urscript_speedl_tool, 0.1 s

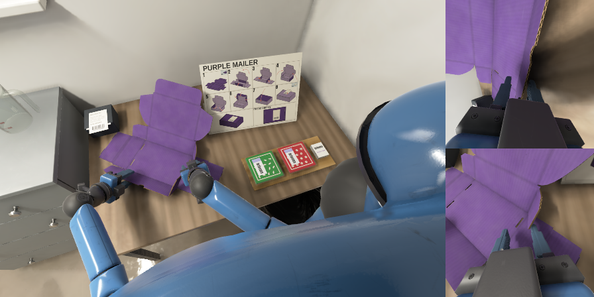R -127 778 369, -30 72 63, 91 0 42, 46. L -367 782 325, 25 69 68, -24 72 -65, 36. Base. Camera 1599, 0 86 50, 100 0 0

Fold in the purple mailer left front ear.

speedl(in_tool([0.034, 0.037, 0.011, 0.24, -0.48, 0.35]), a=5) # right
rq_move(130) # right
speedl(in_tool([0.000, 0.000, 0.000, 0.00, 0.00, 0.00]), a=5) # left
rq_move(255) # left
set_base([0.000, 0.000, 0.00])
